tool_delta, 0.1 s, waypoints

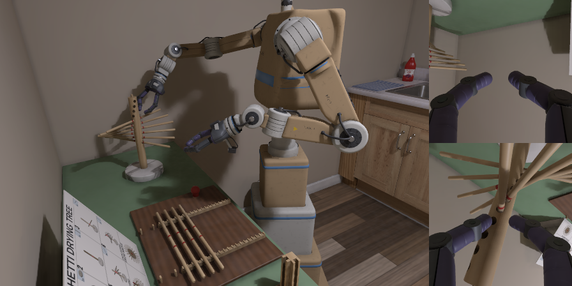R -342 347 1235, -47 76 -45, 85 25 -46, 19, tips 0 -18 146, 0 18 147. L -104 370 848, -88 44 16, -12 11 -99, 18, tips 0 17 146, 0 -17 147. Base. Camera 654, -2 39 92, 100 5 0

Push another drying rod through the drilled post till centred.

R511500528501505501501t500499500i500501500 L500500500500499500501t500500500i500500500 B500500500
